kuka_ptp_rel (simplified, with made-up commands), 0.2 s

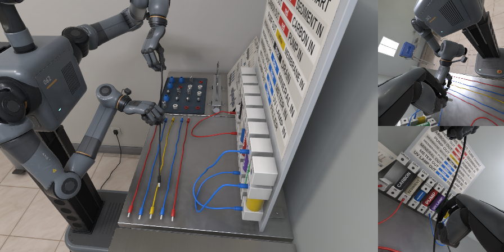R joints 18 15 -64 122 -50 -100 69, 460 -11 204, 55 -14 -82, 79 -21 57, 0, tips 18 37 112, 25 56 116, 6 42 73, -13 39 61. L joints 64 73 -28 122 123 -87 -60, 457 121 377, 34 -3 -94, 53 83 16, 4, tips 15 -38 123, 24 -57 125, 6 -59 125, -13 -54 121. Torso joints 768. Base. Camera 664 -667 791, -10 74 -67, 99 11 -3

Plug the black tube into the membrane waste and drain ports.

R: GRIP(82.2)
R: SET_thumb({thumb_x 0.1, thumb_y -37.7, thumb_z 3.7})
R: SET_index({index_x 3.1, index_y 29.9, index_z 1.1})
R: SET_middle({middle_x 0.0, middle_y 56.1, middle_z 35.9})
R: SET_ring({ring_x -3.6, ring_y 49.7, ring_z 50.9})
L: PTP_REL {A1 0.01, A2 -0.03, A3 -0.03, A4 -0.06, A5 -0.01, A6 -0.01, A7 -0.03}
L: GRIP(0.0)
